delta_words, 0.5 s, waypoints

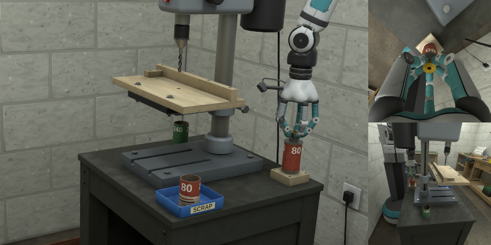R 323 436 1489, 0 100 -1, 87 0 49, 24, tips 0 -20 146, 18 -6 146, 11 16 145, -12 17 146, -19 -7 146. Camera 575, 1 28 96, 100 -5 0

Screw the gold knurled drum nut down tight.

R right 1 up 2 cw 39 open 3t500498500i501500500m501501500r499501500l499500500
